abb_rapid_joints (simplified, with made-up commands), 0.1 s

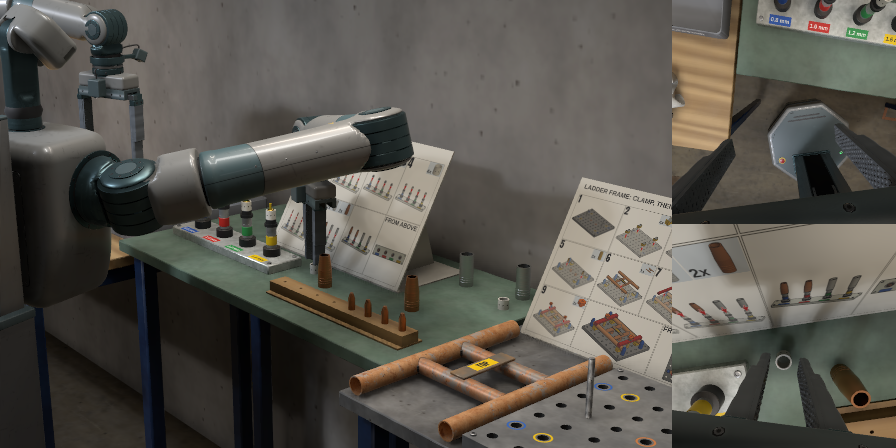R joints 109 51 -111 115 -82 80 -85, 545 -281 37, 0 0 -100, -56 -83 0, 36. L joints 135 34 -99 128 129 -82 87, 383 120 241, 0 0 -100, 0 -100 0, 128. Torso joints 603. Base. Camera -1234 -1517 757, 80 53 -29, 55 -83 -1
T_ROB_R: MoveAbsJ [109.3,51.2,-111.3,114.8,-81.7,79.5,-85.2], v10, fine, tool0;
T_ROB_R: g_MoveTo 35.7;
T_ROB_L: MoveAbsJ [134.6,34.4,-99.2,127.5,129.2,-82.4,87.4], v10, fine, tool0;
T_ROB_L: g_MoveTo 128.0;
Set_torso [602.9];
Set_base [0.0,0.0,0.0];

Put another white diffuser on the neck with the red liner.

T_ROB_R: MoveAbsJ [107.4,51.1,-111.8,115.0,-83.7,78.1,-84.6], v100, fine, tool0;
